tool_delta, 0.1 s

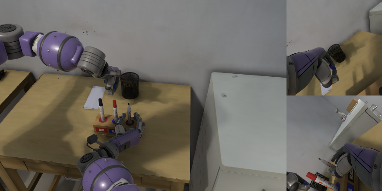R -50 592 605, -2 0 100, 100 5 2, 24, tips 18 27 124, 22 67 126, 5 67 125, -10 40 60. L -114 573 728, 2 100 0, -24 1 -97, 2, tips 18 -34 107, 18 -56 108, 7 -45 63, -10 -44 55. Base. Camera 1428, 0 63 77, 100 0 0

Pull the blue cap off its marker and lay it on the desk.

R499497478500500500501t497500501i501501500m500501501r500500505 L476478544500500500498t501494497i501506497m500500500 B500500500
